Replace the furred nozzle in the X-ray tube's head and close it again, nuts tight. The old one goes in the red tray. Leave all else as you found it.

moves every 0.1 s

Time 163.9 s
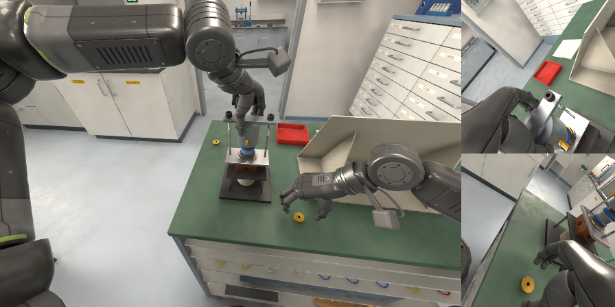C540 R543603310500600500408500538059t516510624i524583625m506584625r490541566l479540559e623565250 L509557343500600500443500418050t515487624i524421626m506422625r490458556l478458551e417509309 E518537

L499499499
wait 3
L500500499499500498500
L500502499499500497500
L499504499
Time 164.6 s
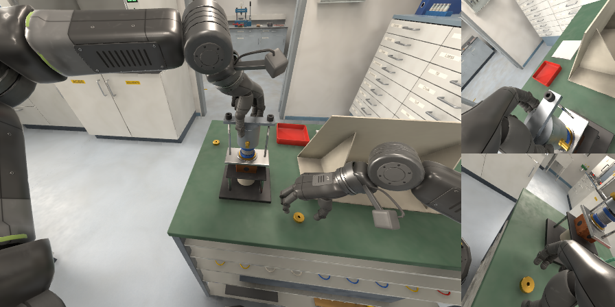C540 R543603310500600500408500538059t516510624i524583625m506584625r490541566l479540559e623565250 L509558343502600499443500418050t515487624i524421626m506422625r490458556l478458551e416510309 E518537

L499503499
L499503499
L500502499
L500501499
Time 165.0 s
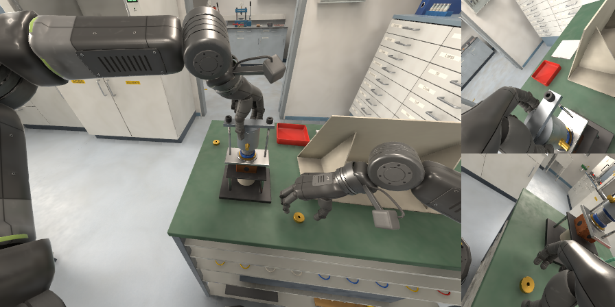C540 R543603310500600500408500538059t516510624i524583625m506584625r490541566l479540559e623565250 L509559343502600499443500418050t515487624i524421626m506422625r490458556l478458551e416511309 E518537

hold
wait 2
L500501499499501500500
L500505499
L499510499
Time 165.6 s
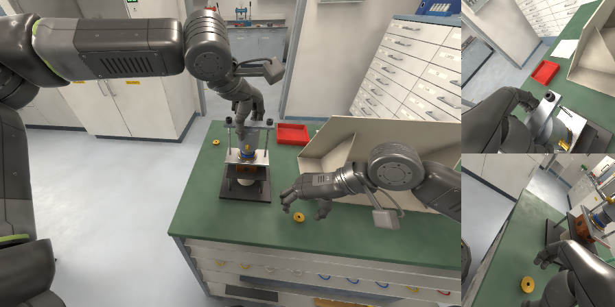C540 R543603310500600500408500538059t516510624i524583625m506584625r490541566l479540559e623565250 L510561343502600498443500418050t515487624i524421626m506422625r490458556l478458551e416512310 E518537

L499512498
L499511498i498516497m500514496r500499499
L500508498
L500506499
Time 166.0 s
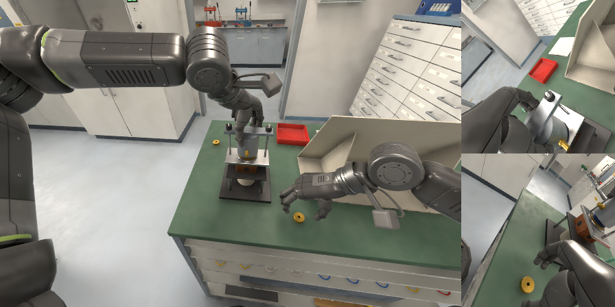C540 R543603310500600500408500538059t516510624i524583625m506584625r490541566l479540559e623565250 L509565343502600498442500418050t515487624i524421625m506422625r490457556l478458551e415514311 E518537

L500504499
hold
hold
hold
L500499499
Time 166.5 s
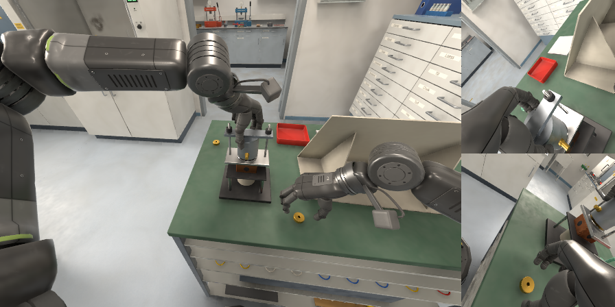C540 R543603310500600500408500538059t516510624i524583625m506584625r490541566l479540559e623565250 L509567343502600498443500418050t515487624i524421625m506422625r490457556l478458551e416514311 E518537

L500501499
L500502499
L499502499
hold
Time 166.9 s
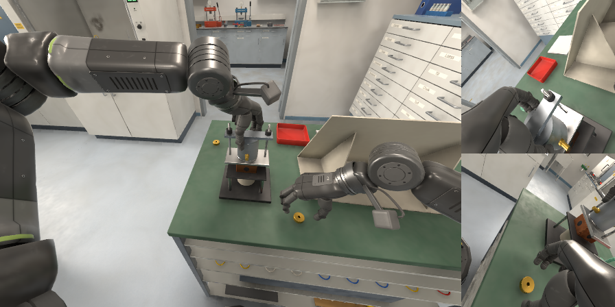C540 R543603310500600500408500538059t516510624i524583625m506584625r490541566l479540559e623565250 L509568343502600498443500418050t515487624i524421625m506422625r490457556l478458551e416515312 E518537

hold
hold
R499507500t499506500i500494500m500495500 L500499499t501485498i499508499m500507499
R499514501499500500500t499511500i500489500m500489500 Lt501500500i500501500m500501500
R500519501t500504500i500498500m500499500r500500499 Lt500501500i500499500m500499500
